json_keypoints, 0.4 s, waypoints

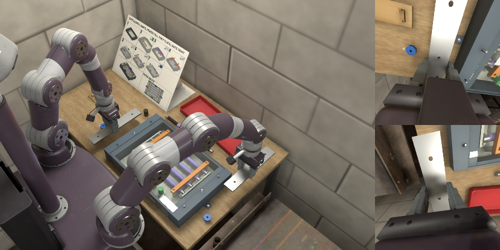R 560 -260 96, 0 0 -100, -2 100 0, 43. L 332 289 68, 0 0 -100, 2 -100 0, 43. Base. Camera -128 -682 1241, 45 48 -75, 73 -68 -1
{"right": {"points": [559.6, -259.8, 216.1, 560.6, -291.5, 96.0, 559.3, -228.1, 96.1]}, "left": {"points": [331.5, 289.3, 187.9, 332.2, 257.3, 67.9, 331.3, 320.7, 67.8]}, "base": [0.0, 0.0, 0.000]}

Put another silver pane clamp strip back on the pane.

{"right": {"points": [476.1, -230.1, 220.9, 476.5, -256.3, 100.9, 475.4, -203.6, 101.0]}, "left": {"points": [341.7, 263.7, 221.2, 342.4, 236.9, 101.3, 341.6, 289.7, 101.1]}}
